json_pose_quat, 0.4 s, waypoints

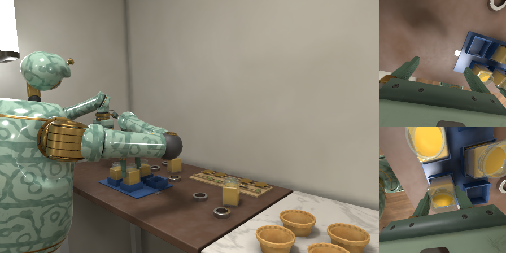R 430 -41 76, 0 0 -100, 100 -2 0, 56. L 482 236 153, 0 -1 -100, 0 -100 1, 110. Base. Camera -269 -1011 435, 73 67 -14, 67 -74 -2
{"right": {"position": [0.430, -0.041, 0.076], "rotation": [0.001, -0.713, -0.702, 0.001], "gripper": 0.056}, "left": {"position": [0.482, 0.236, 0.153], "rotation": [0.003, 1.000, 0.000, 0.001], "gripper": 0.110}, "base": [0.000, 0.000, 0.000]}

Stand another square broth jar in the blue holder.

{"right": {"position": [0.429, -0.041, 0.065], "rotation": [0.003, -0.714, -0.700, 0.002], "gripper": 0.072}, "left": {"position": [0.481, 0.236, 0.153]}, "base": [0.000, 0.000, 0.001]}
